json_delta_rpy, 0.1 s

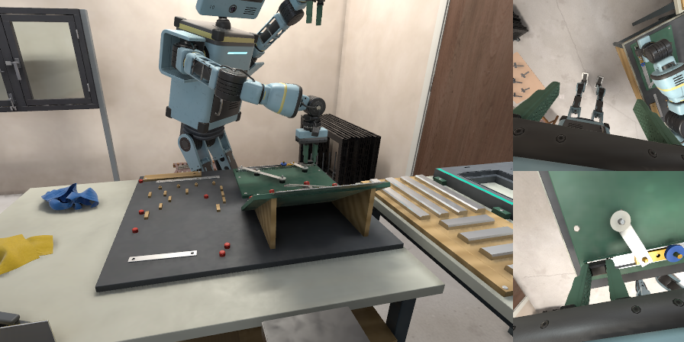R 569 -195 52, 0 0 -100, -77 -64 0, 23. L 481 16 556, 0 0 -100, 0 -100 0, 110. Base. Camera 900 -1250 445, -44 82 -38, 88 47 0

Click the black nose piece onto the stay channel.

{"right": {"grip": 0.00}}
